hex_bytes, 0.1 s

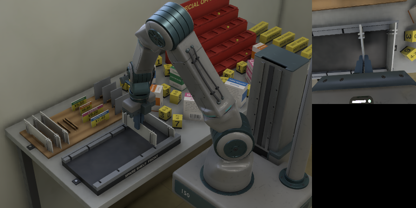R -57 1035 1315, -4 100 4, 72 0 69, 3. Base. Camera 1115, 0 58 81, 100 0 0

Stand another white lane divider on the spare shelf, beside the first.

7FE800825800813800FFC800800800
